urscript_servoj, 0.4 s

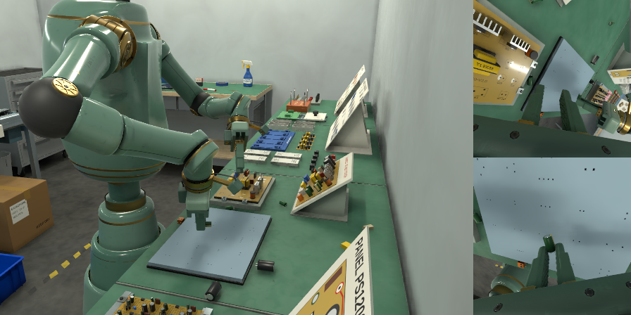R joints -17 78 -17 126 89 -65 55, 254 -320 865, 0 32 -95, -4 -95 -32, 12. L joints 40 17 -64 104 78 -75 89, 360 -89 919, -1 -68 -73, 3 -73 68, 25. Torso joints 388. Base. Camera 297 -1138 1306, 5 95 -32, 100 -5 0
servoj([-0.3032, 1.3559, -0.2920, 2.2045, 1.5614, -1.1385, 0.9619]) # right
rq_move(227) # right
servoj([0.7053, 0.3033, -1.1136, 1.8182, 1.3644, -1.3109, 1.5520]) # left
rq_move(197) # left
set_torso([0.388])
set_base([0.000, 0.000, 0.0000])

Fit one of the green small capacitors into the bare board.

servoj([0.0325, 1.0471, -0.4412, 2.1243, 1.6927, -1.3583, 0.2662]) # right
rq_move(234) # right
servoj([0.6773, 0.2888, -1.1056, 1.8013, 1.3392, -1.2632, 1.5264]) # left
set_base([0.000, 0.000, 0.0003])
